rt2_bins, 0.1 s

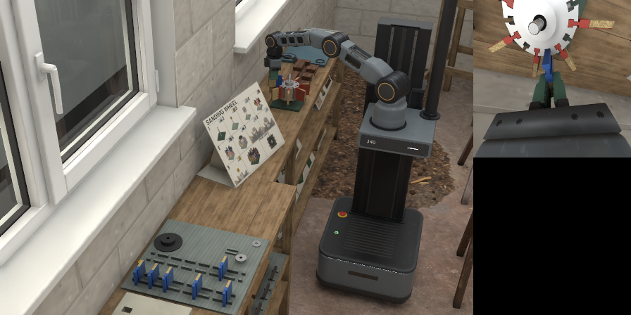R -180 -580 154, -1 0 -100, 90 43 -1, 9. Base. Camera 2533 155 1437, -80 -27 -53, -32 95 0

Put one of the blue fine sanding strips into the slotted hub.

0 128 128 118 128 128 128 254 128 128 128
